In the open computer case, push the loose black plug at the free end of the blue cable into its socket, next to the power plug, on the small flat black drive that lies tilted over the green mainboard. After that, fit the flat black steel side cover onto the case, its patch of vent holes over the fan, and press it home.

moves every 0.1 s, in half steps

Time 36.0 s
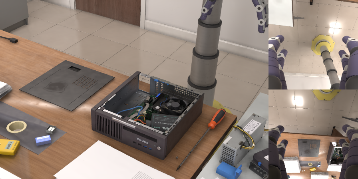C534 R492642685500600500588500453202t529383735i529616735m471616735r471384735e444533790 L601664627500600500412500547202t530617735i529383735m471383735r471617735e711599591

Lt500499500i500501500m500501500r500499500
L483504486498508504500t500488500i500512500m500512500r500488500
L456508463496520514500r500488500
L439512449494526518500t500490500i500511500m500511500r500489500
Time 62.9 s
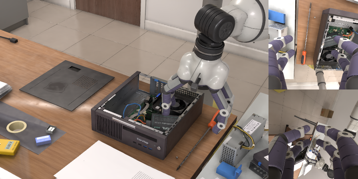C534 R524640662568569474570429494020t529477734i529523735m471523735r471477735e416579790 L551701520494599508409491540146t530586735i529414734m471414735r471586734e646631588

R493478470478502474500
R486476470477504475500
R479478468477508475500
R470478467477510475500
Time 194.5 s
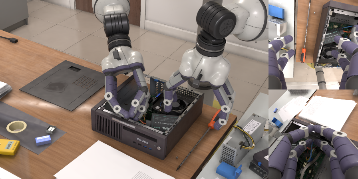C534 R499709528517561423403525499000t529491735i529510736m471513736r471487737e476646710 L553701524494599508409491540146t530586735i529414734m471414735r471586734e651633587

hold
hold
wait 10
R500502500500500497500
R500502500500502497500
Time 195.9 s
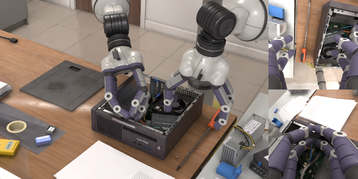C534 R499709528517561423404526499000t529491735i529510736m471513736r471487737e476646710 L553701524494599508409491540146t530586735i529414734m471414735r471586734e651633587

R498502501500502497500
R497502500500502497500
R497502500500502497500
R500502500500502497500
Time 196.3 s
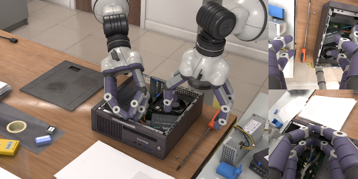C534 R499710528517561423404528501000t529491735i529510736m471513736r471487737e476646710 L553701524494599508409491540146t530586735i529414734m471414735r471586734e651633587

R500500500500502497500
hold
hold
hold
R500498500
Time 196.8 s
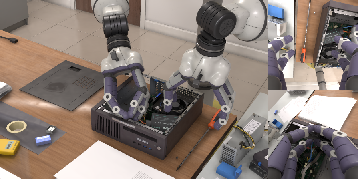C534 R499710528517561422404529502000t529491735i529510736m471513736r471487737e476647710 L553701524494599508409491540146t530586735i529414734m471414735r471586734e651633587

hold
hold
hold
R502500499
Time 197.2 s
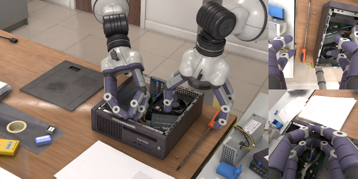C534 R499709528517561422404529502000t529491735i529510736m471513736r471487737e475646710 L553701524494599508409491540146t530586735i529414734m471414735r471586734e651633587

hold
hold
hold
hold
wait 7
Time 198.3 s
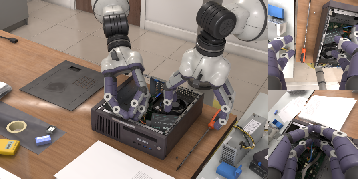C534 R499709528517561422404529502000t529491735i529510736m471513736r471487737e476646710 L553701524494599508409491540146t530586735i529414734m471414735r471586734e651633587

R498500501
hold
R497500500
hold
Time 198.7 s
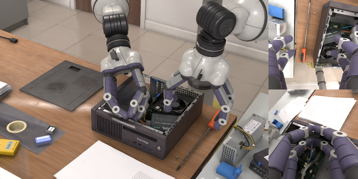C534 R498709528517561422404529502000t529491735i529510736m471513736r471487737e475646710 L553701524494599508409491540146t530586735i529414734m471414735r471586734e651633587

hold
hold
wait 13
R500498500
hold
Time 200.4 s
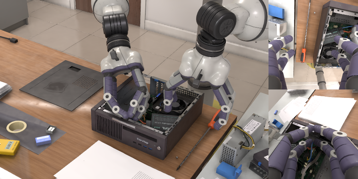C534 R498709528517561422404529502000t529491735i529510736m471513736r471487737e475646710 L553701524494599508409491540146t530586735i529414734m471414735r471586734e651633587

hold
hold
hold
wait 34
R500498500
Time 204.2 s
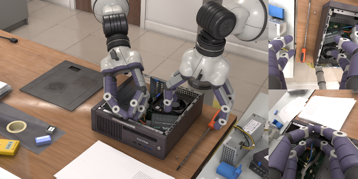C534 R498709528517561422404529502000t529491735i529510736m471513736r471487737e475646710 L553701524494599508409491540146t530586735i529414734m471414735r471586734e651633587

hold
R500496500
hold
hold
